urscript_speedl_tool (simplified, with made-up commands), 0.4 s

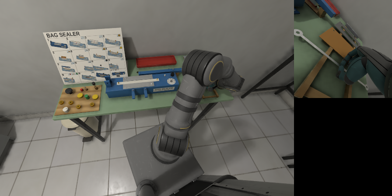R 383 583 460, 0 100 7, -1 -7 100, 0, tips 15 31 90, 16 43 91, 5 37 57. Base. Head -25 57. Camera 1374, 0 84 54, 100 0 0

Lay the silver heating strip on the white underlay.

speedl(in_tool([0.021, 0.004, -0.074, 0.00, 0.00, 0.00]), a=5)
rq_move(255)
set_thumb([0.000, 0.000, 0.000])
set_index([0.000, 0.000, 0.000])
set_middle([0.000, 0.000, -0.003])
set_base([0.000, 0.000, 0.000])
set_head([0.00, 0.00])
